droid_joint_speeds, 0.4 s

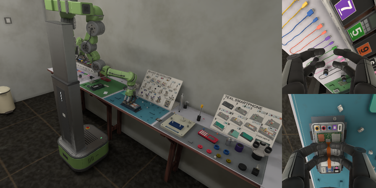R joints 68 -25 42 71 147 106 79, 198 -491 30, 0 0 -100, 100 -2 0, 4, tips 19 -10 130, 18 9 131, -18 10 131, -18 -11 131. L joints 46 -12 52 63 133 129 -128, 364 489 143, 0 0 -100, 81 -58 0, 19, tips 19 17 131, 18 -17 131, -18 -17 131, -18 17 131. Torso joints 848. Base. Camera -815 -1389 807, 71 55 -45, 64 -77 7

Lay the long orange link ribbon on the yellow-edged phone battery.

[0.00, -0.01, 0.01, 0.01, -0.01, 0.02, -0.01, 0.92, 0.000, -0.010, 0.003, 0.000, 0.014, 0.001, 0.000, 0.014, 0.002, 0.000, -0.013, 0.003, 0.00, 0.00, 0.00, 0.00, 0.00, 0.00, 0.00, 0.86, 0.000, 0.000, 0.000, 0.000, 0.000, 0.000, 0.000, 0.000, 0.000, 0.000, 0.000, 0.000, 0.000, 0.000, 0.000, 0.000]
